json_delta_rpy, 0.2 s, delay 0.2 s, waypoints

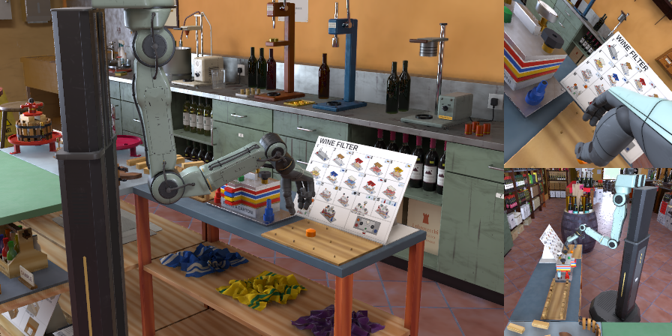R 506 185 85, 12 -6 -99, 61 80 3, 45, tips 19 24 148, 30 88 150, 8 88 150, -13 48 80. Base. Camera 353 -1784 763, 0 96 -27, 100 0 -1

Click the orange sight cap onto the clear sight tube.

{"arm": {"position": {"x": 38.0, "y": -41.7, "z": -22.6}, "rotation": {"roll": -2.1, "pitch": -1.9, "yaw": 6.0}, "thumb": {"thumb_x": 0.1, "thumb_y": -0.2, "thumb_z": 0.0}, "index": {"index_x": -0.2, "index_y": -0.1, "index_z": 0.0}, "middle": {"middle_x": -0.5, "middle_y": 0.6, "middle_z": -0.5}, "ring": {"ring_x": 0.0, "ring_y": -0.1, "ring_z": -0.6}}, "base": {"forward": 0.1, "left": 0.0, "turn_left": 0.0}}
